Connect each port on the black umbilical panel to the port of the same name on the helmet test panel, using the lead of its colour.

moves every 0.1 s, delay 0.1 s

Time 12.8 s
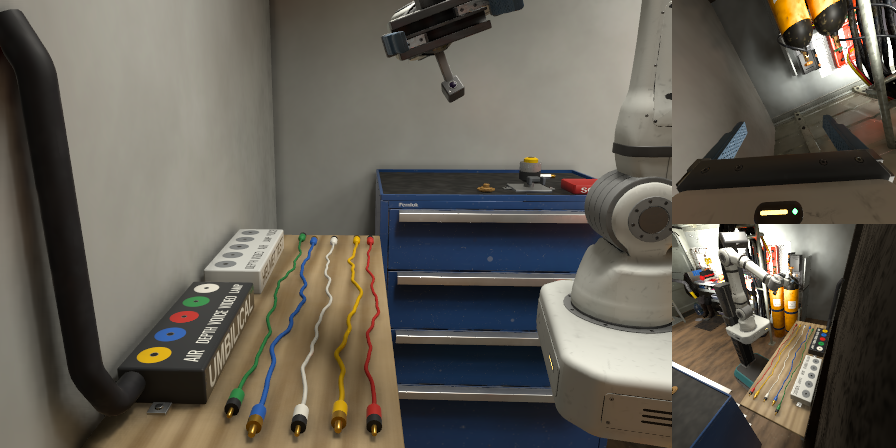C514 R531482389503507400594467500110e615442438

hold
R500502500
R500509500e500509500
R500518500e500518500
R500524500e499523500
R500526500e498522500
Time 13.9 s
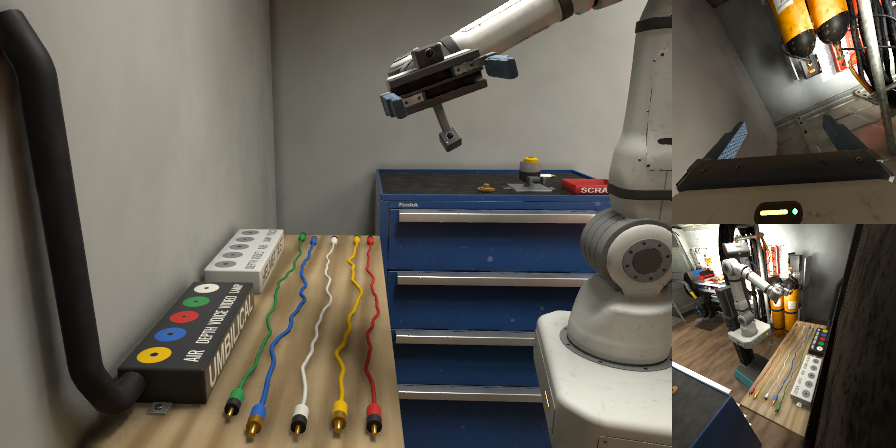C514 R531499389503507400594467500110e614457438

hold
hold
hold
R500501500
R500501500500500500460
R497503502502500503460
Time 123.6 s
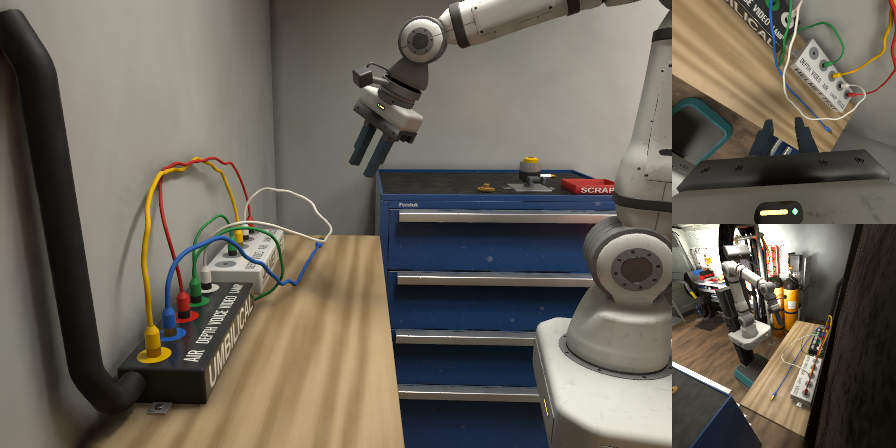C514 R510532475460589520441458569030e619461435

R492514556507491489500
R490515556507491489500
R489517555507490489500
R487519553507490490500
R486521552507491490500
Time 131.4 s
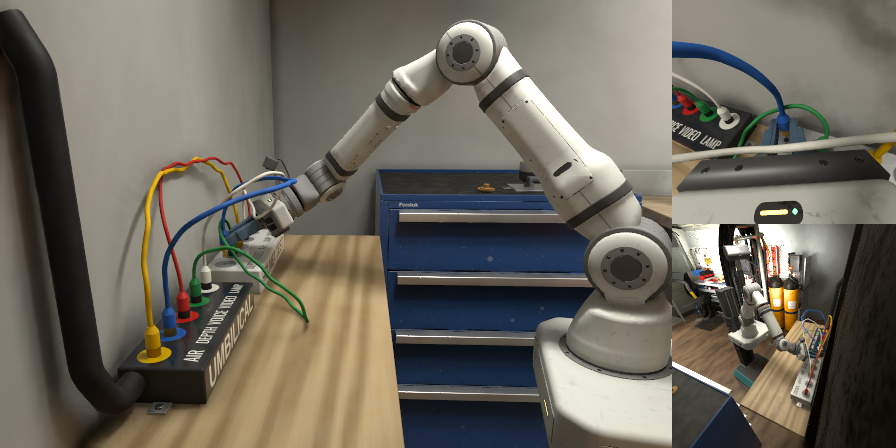C514 R444570490417544466462500593015e555485472

R500507500
R500508500
R500511500
R500516500501500499500
R499520499501500497500
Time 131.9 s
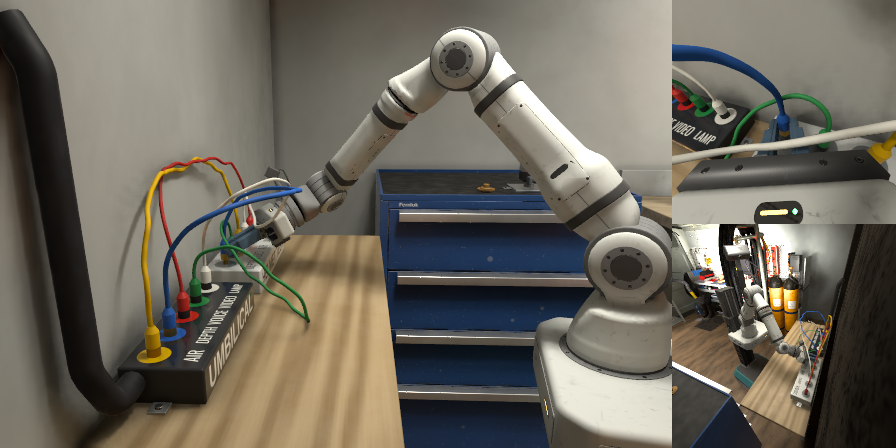C514 R445574490416543466462500593015e553487474

R499523499501500495500
R498524499
R499520499501500495500
R499512500501500496500
R499505500500500498500
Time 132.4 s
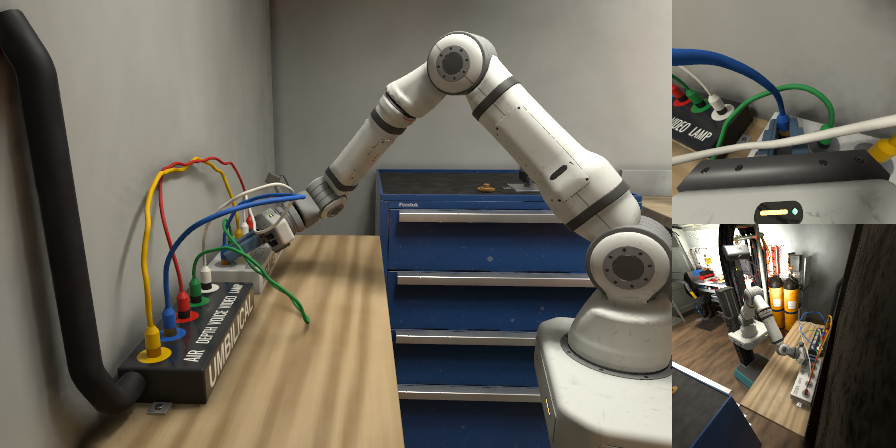C514 R444576490416542466462500593015e551489475

R500502500
R500499500
hold
hold
hold
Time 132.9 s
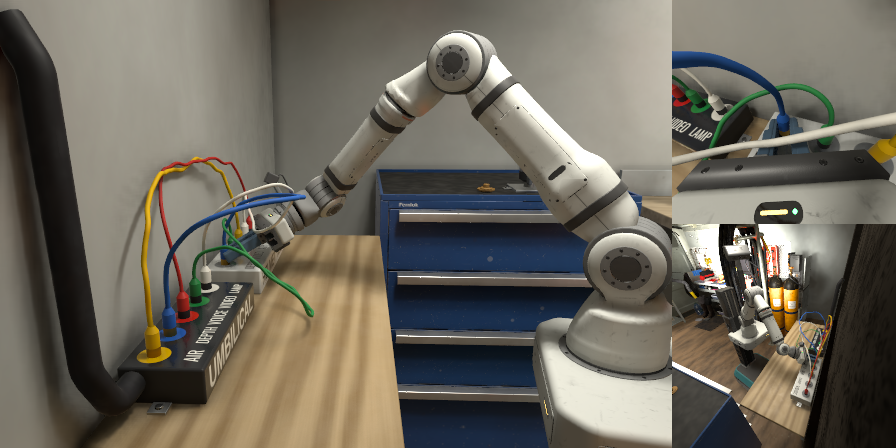C514 R444576490417544466462500593015e552488474

hold
hold
R500499500500500500513
hold
hold
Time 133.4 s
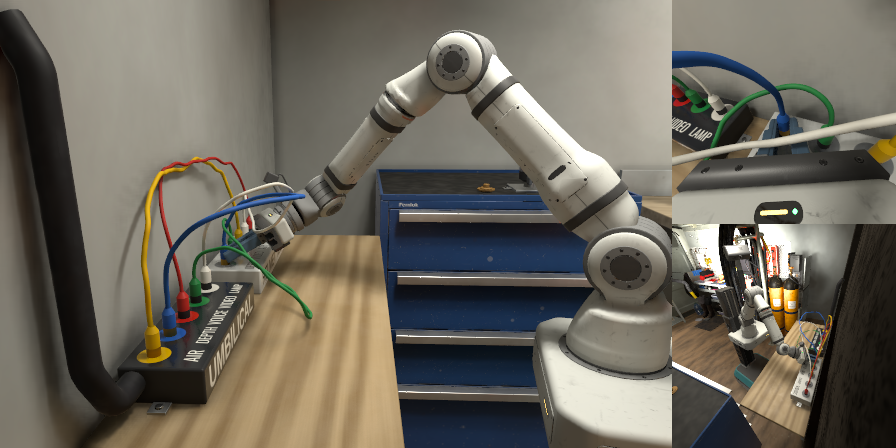C514 R444576490417544466462500593015e552488474

hold
R501500500
R506498501501500498500
R512495503502500495500
R522491505504500490500
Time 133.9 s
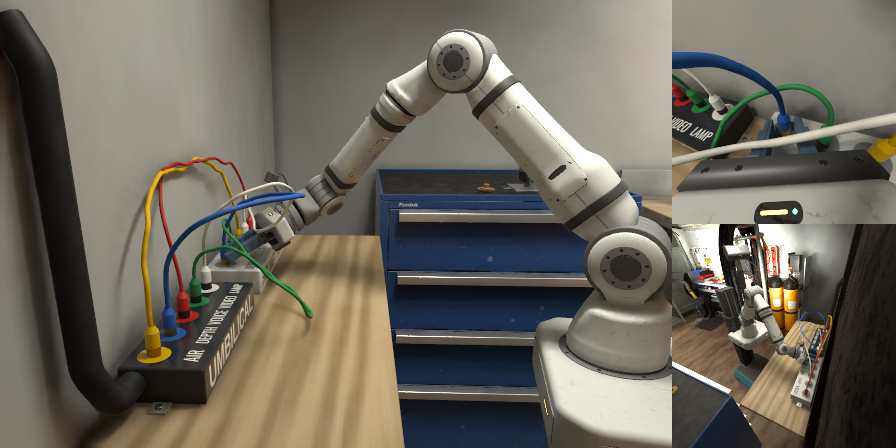C514 R445576490417545466462500593028e553488474

R532490507506500486500
R538489507507500484500
R540490505507500483500
R541492504507500482500
R541492503507500482500
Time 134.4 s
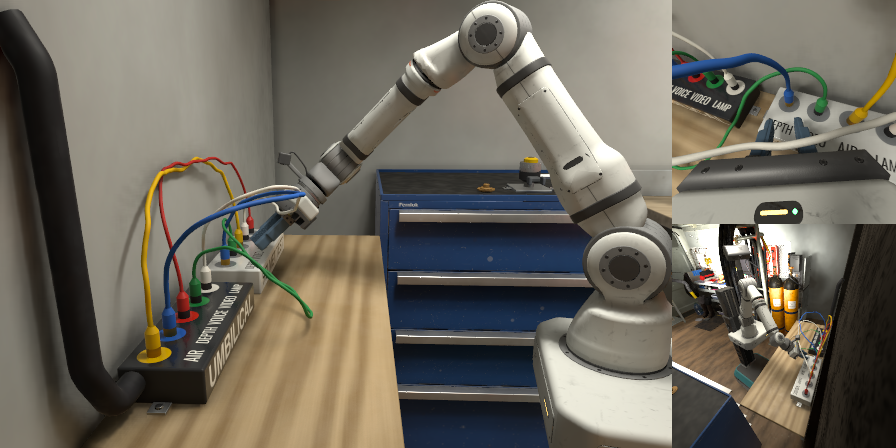C514 R462571493431566472462500593028e565477469

R541493503507500483500
R541493503507500483500
R542493503507500482500
R543493502507500483500
R544492503506499486500
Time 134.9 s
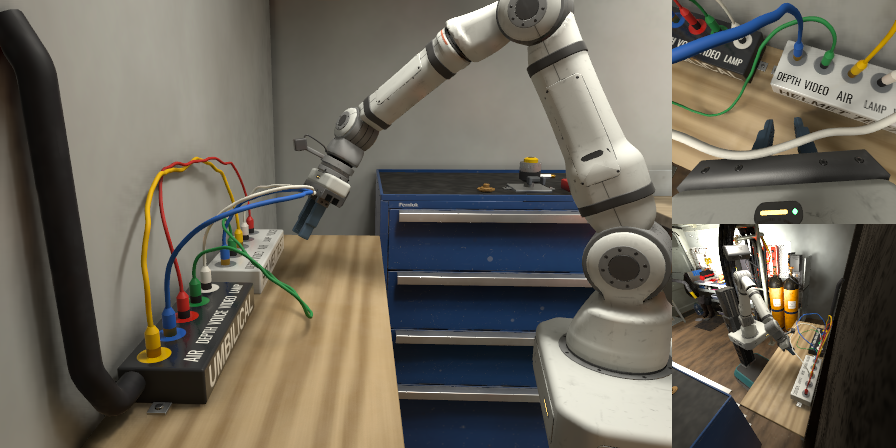C514 R483567495455587482462500593028e577469461

R546490504504499490500
R548487506
R549484507500500498532
R546480510
R541477512
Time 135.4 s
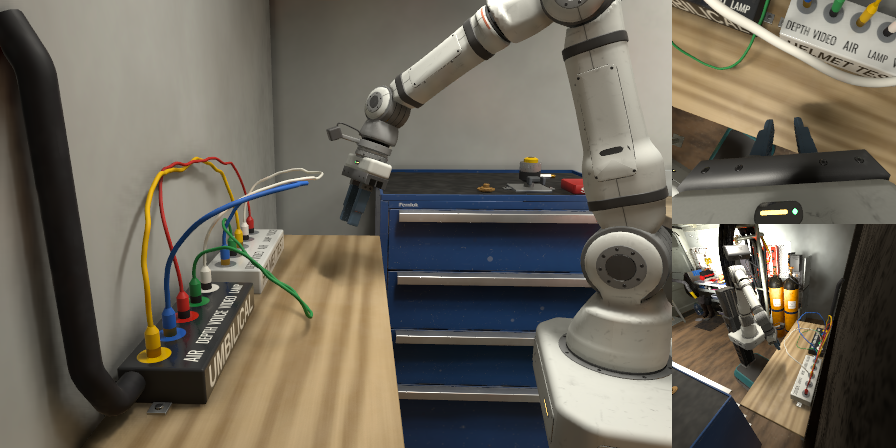C514 R508561498468594488462499593028e591464454

R530479511
R519484508
R508491505
hold
R500500500
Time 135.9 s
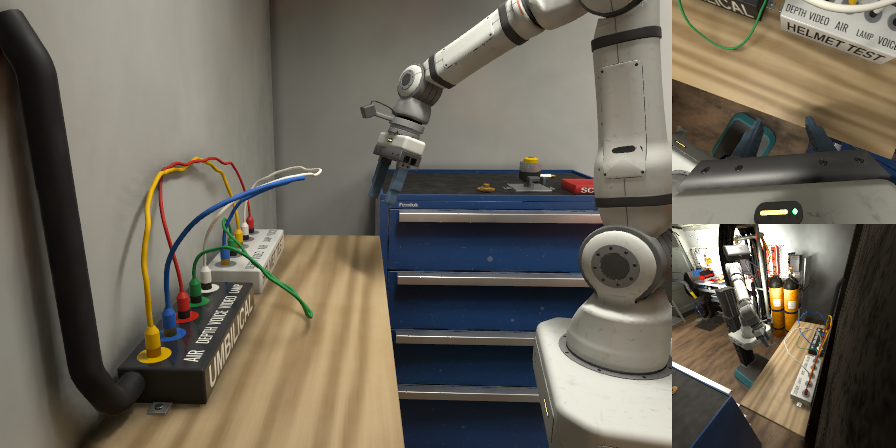C514 R522552503468594487462500593060e601462449

hold
hold
hold
hold
hold
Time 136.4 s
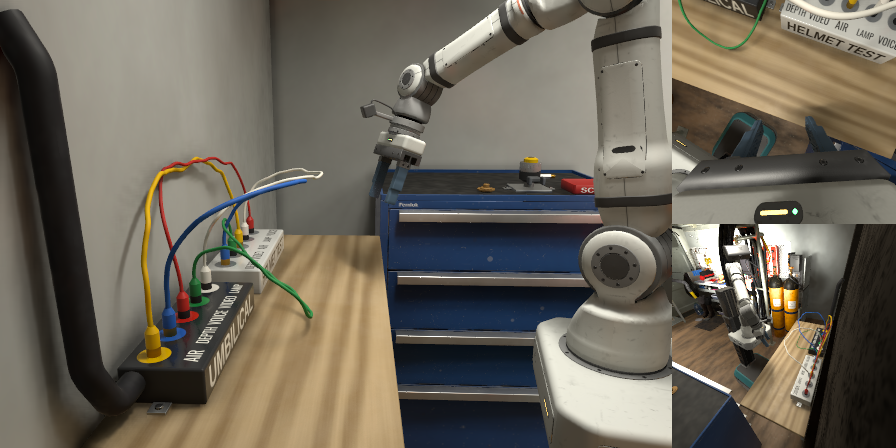C514 R522552503468594487462500592060e601462449

hold
hold
hold
hold
hold
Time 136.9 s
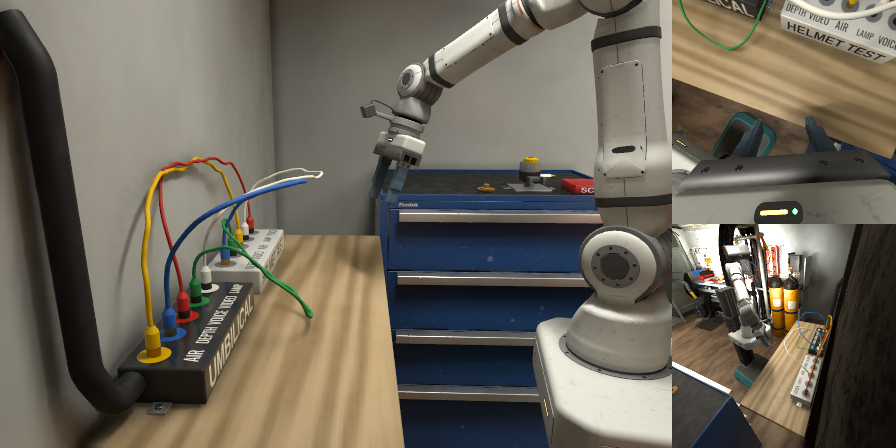C514 R522552503468594487462500592060e601462449

done
